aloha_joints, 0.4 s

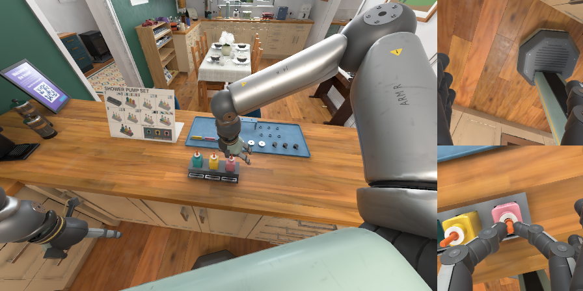R joints 118 23 -123 118 -71 -1 -61, 504 -158 1090, 24 -19 -95, -48 -88 5, 3, tips 0 -11 145, 23 77 145, 0 10 146, -23 78 145. L joints 125 85 -134 143 -82 -6 -124, 299 362 1038, 0 0 -100, 0 -100 0, 126, tips 0 76 145, 23 -74 147, 0 -74 147, -23 -74 147. Torso joints 864. Base. Camera 131 -15 1588, 65 -15 -75, -22 -98 0
[2.184, 1.488, -2.338, 2.497, -1.439, -0.101, -2.158, 1.00, 0.000, 0.076, 0.145, 0.023, -0.074, 0.147, 0.000, -0.074, 0.147, -0.023, -0.074, 0.147, 2.058, 0.393, -2.142, 2.064, -1.237, -0.019, -1.067, 0.02, 0.000, -0.011, 0.145, 0.023, 0.077, 0.145, 0.000, 0.010, 0.146, -0.023, 0.078, 0.145, 0.864, 0.000, 0.000, 0.000]

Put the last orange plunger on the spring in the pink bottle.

[2.184, 1.488, -2.338, 2.497, -1.439, -0.101, -2.158, 1.00, 0.000, 0.076, 0.145, 0.023, -0.074, 0.147, 0.000, -0.074, 0.147, -0.023, -0.074, 0.147, 2.051, 0.390, -2.144, 2.059, -1.234, -0.024, -1.067, 0.00, 0.000, -0.003, 0.142, 0.023, 0.077, 0.145, 0.000, -0.002, 0.141, -0.023, 0.078, 0.145, 0.864, 0.000, 0.000, 0.000]
